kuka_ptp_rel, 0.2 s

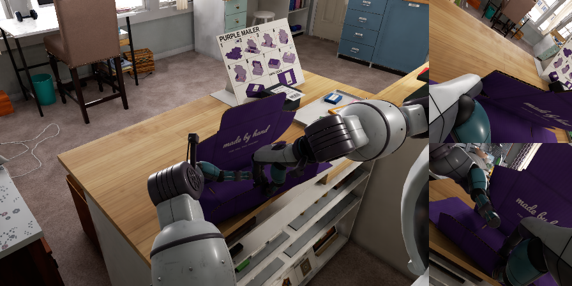R joints 56 41 -71 137 12 -97 77, 492 -52 52, 7 0 -100, 100 -1 7, 0, tips 22 48 153, 30 67 154, 6 64 153. L joints 25 22 -16 116 57 -72 65, 583 7 86, -21 -90 -40, -90 1 44, 119, tips 21 34 140, 30 -149 140, 6 -147 141. Torso joints 532. Base. Camera 99 492 652, 61 -56 -57, -68 -74 0

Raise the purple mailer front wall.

L: PTP_REL {A1 1.03, A2 0.48, A3 -0.44, A4 -1.99, A5 2.91, A6 -0.44, A7 -3.25}
L: SET_middle({middle_x -0.6, middle_y -2.3, middle_z 0.1})
